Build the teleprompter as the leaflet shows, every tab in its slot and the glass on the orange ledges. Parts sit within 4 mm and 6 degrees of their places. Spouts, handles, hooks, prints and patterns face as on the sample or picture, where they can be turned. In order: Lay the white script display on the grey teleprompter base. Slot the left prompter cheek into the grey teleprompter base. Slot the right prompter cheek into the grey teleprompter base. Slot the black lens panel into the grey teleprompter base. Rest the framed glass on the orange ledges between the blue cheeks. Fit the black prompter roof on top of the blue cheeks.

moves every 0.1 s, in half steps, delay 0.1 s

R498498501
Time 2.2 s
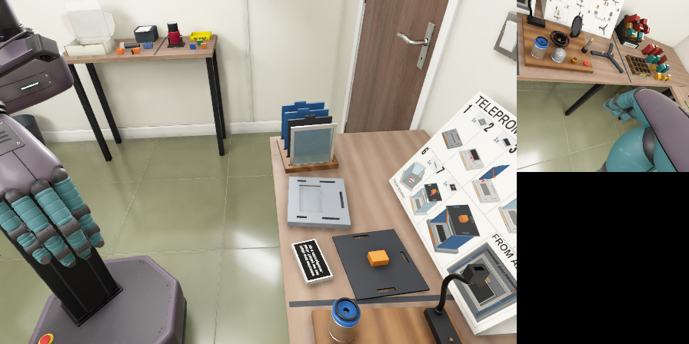C539 R438574313500600500578500437096t515488623i521606624m504606625r487607622l472604602e393445364

hold
Ri501500500r500489501l500498501
Ri502500500m501500500r500458494l502476507
R496500499i502500500m502500500r502437467l506446496
Rm502500500r503450448l507440468
Rl505463455
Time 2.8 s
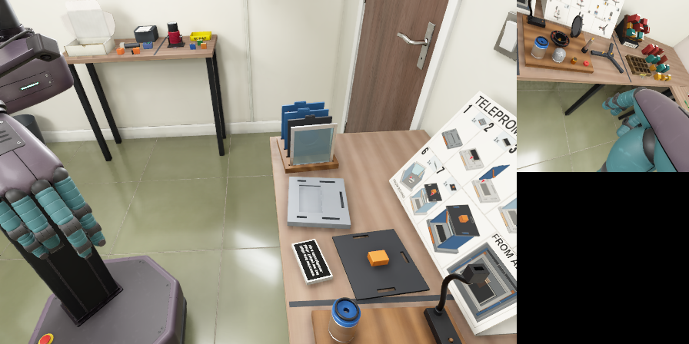C539 R438574313500600500578500437096t515488623i523605624m505606625r489549602l476561605e393445364

Rr501497480l501490465
Rl500500486
Rr500501495l500501494
B501503500
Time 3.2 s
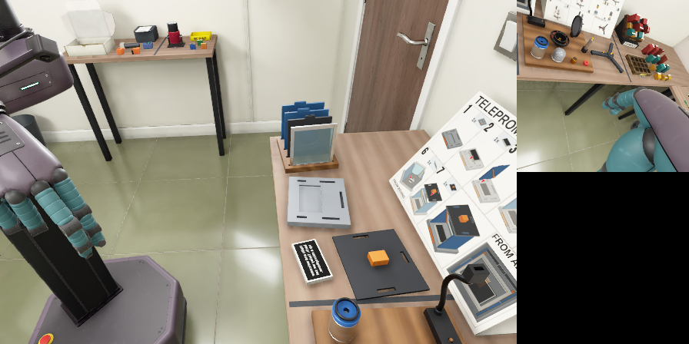C539 R438574313500600500578500437096t515488623i523606624m506606625r490539570l478538562e393445364

Rr500500498 B504513500
R500498502r500500499 B507525500
B510538499
B513548499
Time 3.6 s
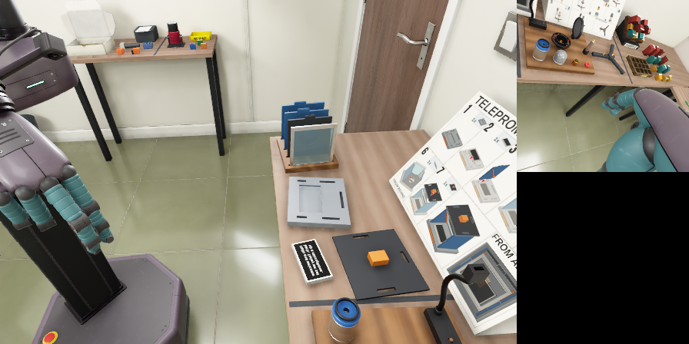C539 R443574317500600500578500437096t515488623i523606624m506606625r490540566l479539560e401445370

B516555499
B517559500
B517561499
B517560499
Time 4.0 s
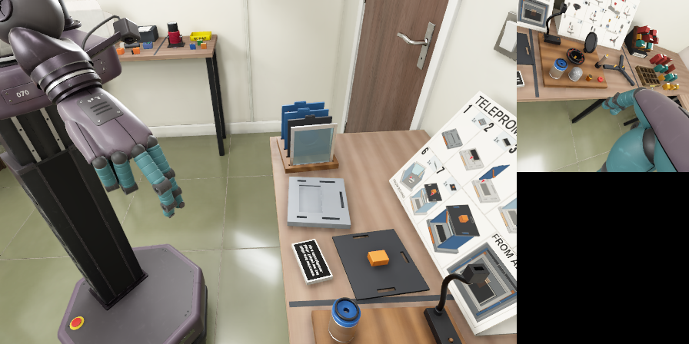C539 R464574332500600500578500437096t515488623i523606624m506606625r490540566l479539560e422445385

B516556499
B514549500
B511540500
B508530500
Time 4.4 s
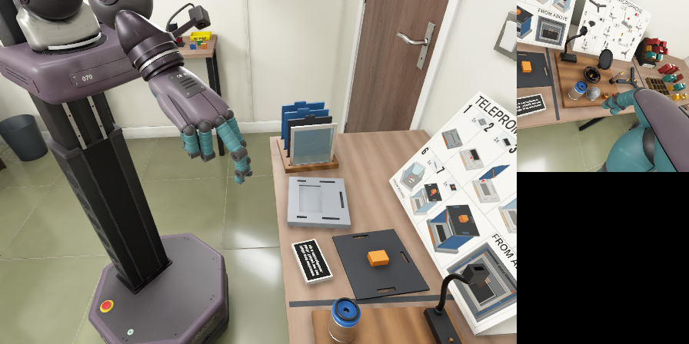C539 R484574346500600500578500437096t515488623i523606624m506606625r490540566l479539560e441445397

B505518499
hold
hold
hold
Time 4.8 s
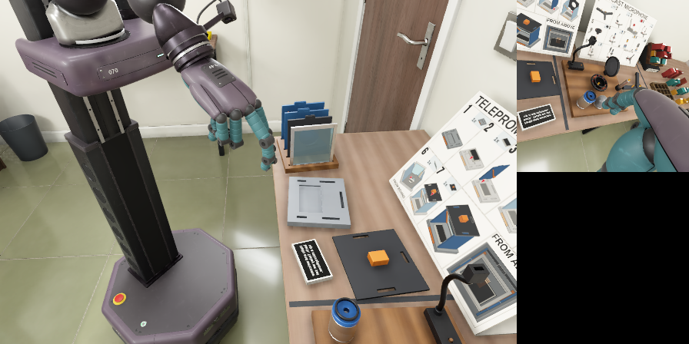C539 R489574350500600500578500437096t515488623i523606624m506606625r490540566l479539560e445445400

hold
hold
hold
hold
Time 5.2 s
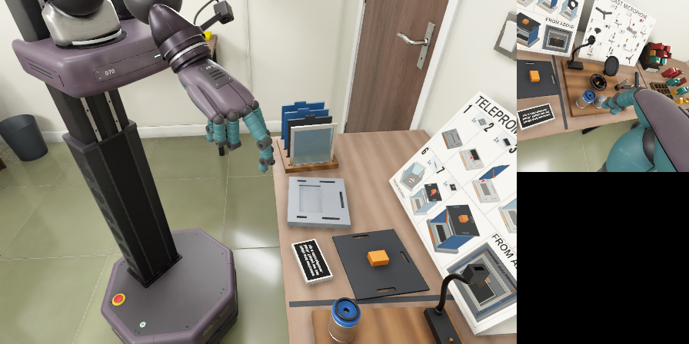C539 R489574349500600500578500437096t515488623i523606624m506606625r490540566l479539560e444445400

hold
R504514501500494500500t500508501i500492501m500492500
R516532502500488500500t500512501m500488500
R533560502500476500500t500508501i501493501
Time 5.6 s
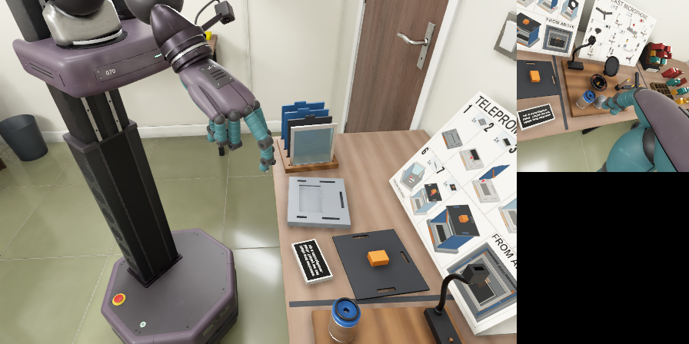C539 R489575349500600500579500438093t515493624i523600625m506602625r490540566l479539560e447446399

R545582501500468500500t500504500i501496500
R556604499500460498500t500507501i500496500m500498500l500500499
R562616501500454498500t500501500i500498500l501500500
R565622504500452498500e594612435
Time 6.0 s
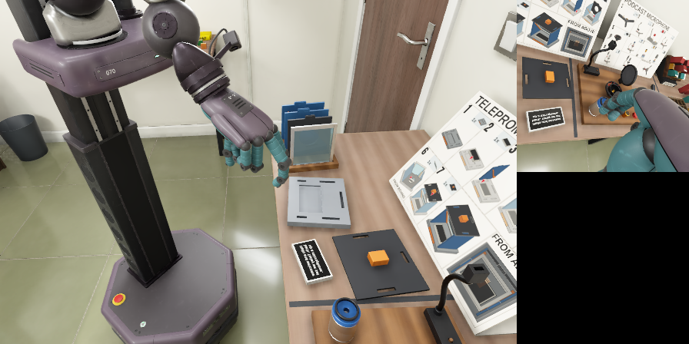C539 R498589349499600500589501454077t515502625i524594626m506594625r490540566l478539559e462459389

R565624504500452498500
R567624504500452498500m500501500
R567624502500452498500
R565624502499452498500
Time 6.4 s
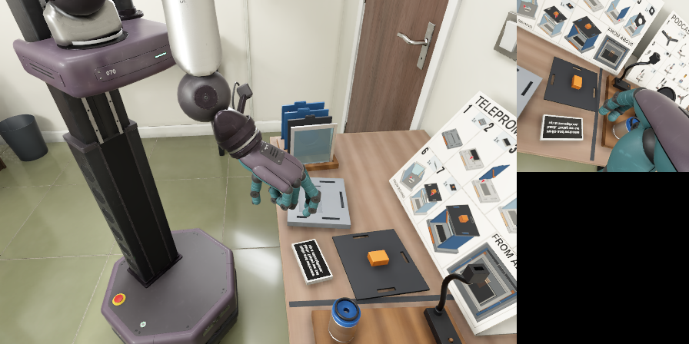C539 R509611349500600500598500481080t515499624i524594626m506594625r490540566l479539560e474479378

R563624503499452498500
R555618503500454500500e539630466
R545608503500460500500e532620477
R529584501500468500500
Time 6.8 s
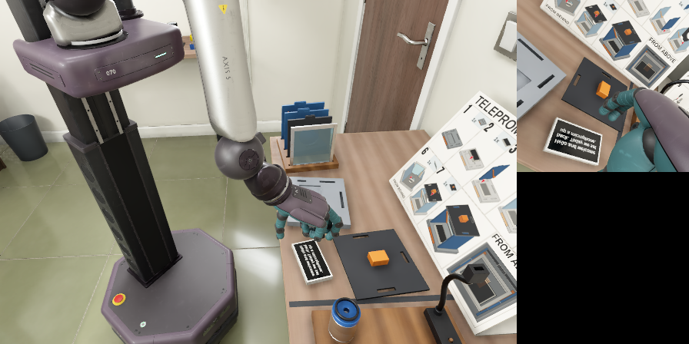C539 R519629350500600500600500506080t515499624i524594626m506595625r490540566l479539560e480495372

R515560499499478498500
R506534499
R500516500500494498500
hold
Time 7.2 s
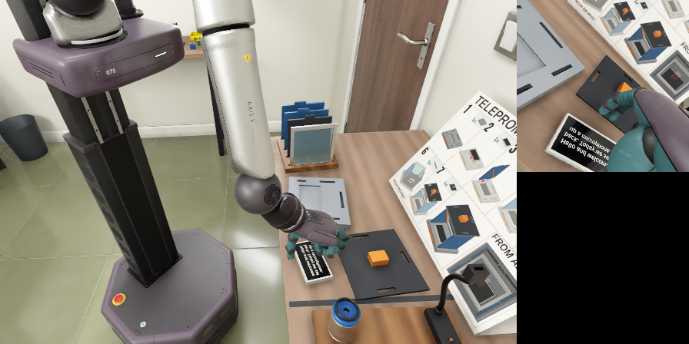C539 R523641350500600500598500521080t515499624i524594626m506595625r490540566l479539560e483508370

R498500500500500500500
R498498500
hold
hold
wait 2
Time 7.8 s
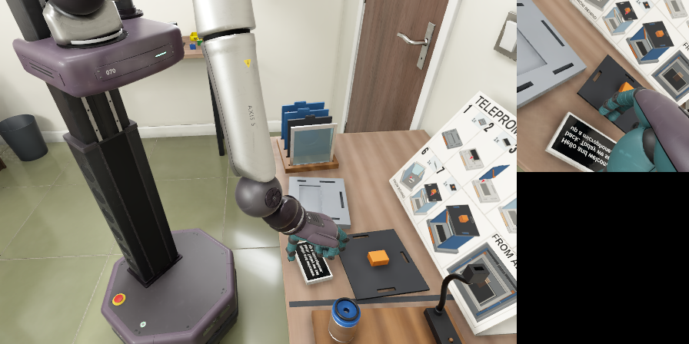C539 R523642350500600500598500522080t515499624i524594626m506595625r490540566l479539560e483509370

R496496501
hold
hold
R496498499
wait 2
R496512499t500505500i500496500m500495500
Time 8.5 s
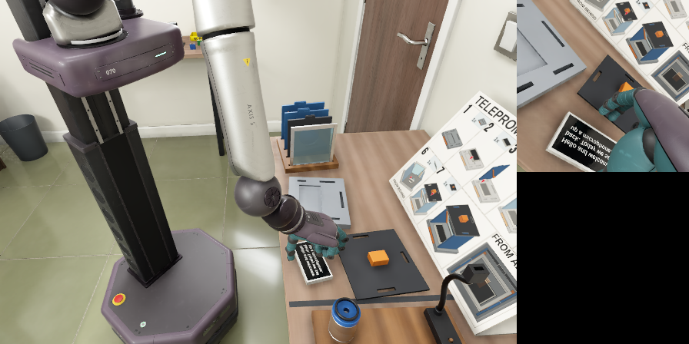C539 R523642349500600500598500522080t515499624i524594626m506595625r490540566l479539560e483509370

R494524499500498500500
R494532499t500505500i500496500m500495500
R496530499t500505500i500496500m500495500
Ri500496500m500495500
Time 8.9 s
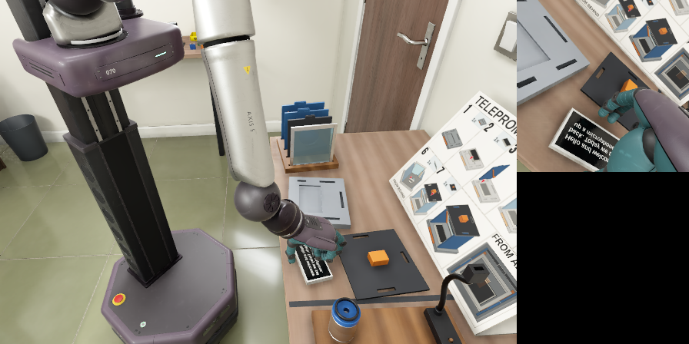C539 R523645349500600500597500522071t515504624i524590626m506590625r490540566l479539560e483512369

Rt500504500i500496500m500495500
R498502500t500504500i500496500m500495500
Rt500504500i500496500m500495500
Rt500504500i500496500m500495500
